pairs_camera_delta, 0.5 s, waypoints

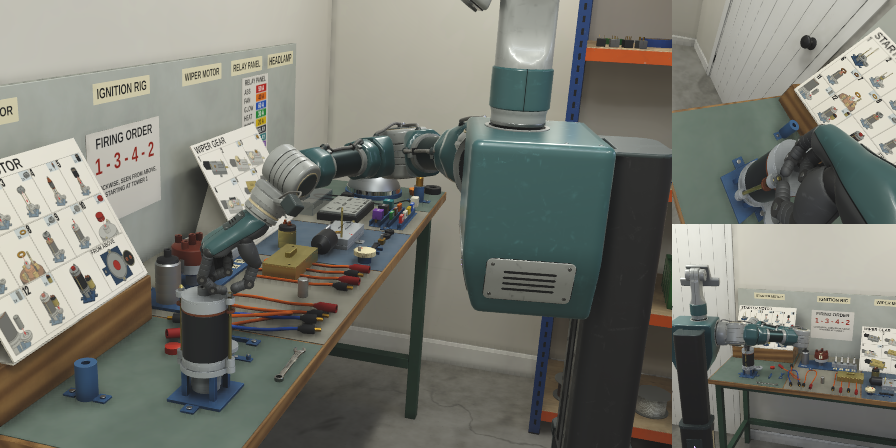R -174 114 1274, -3 96 28, -97 4 -26, 0, tips 17 34 106, 19 54 108, 7 45 63, -10 43 56, -22 42 51. Base. Camera 656, 4 -96 -28

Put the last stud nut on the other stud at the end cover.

position x=+0 y=+2 z=-6 rotation rx=+0.8 ry=-24.0 rz=-7.3 grip=+7 thumb thumb_x=+1 thumb_y=-5 thumb_z=+0 index index_x=+0 index_y=+5 index_z=+0 middle middle_x=+0 middle_y=-1 middle_z=+0 ring ring_x=+0 ring_y=+0 ring_z=+0 little little_x=+1 little_y=-1 little_z=+1 | base forward=+0 left=+0 turn_left=+0.0
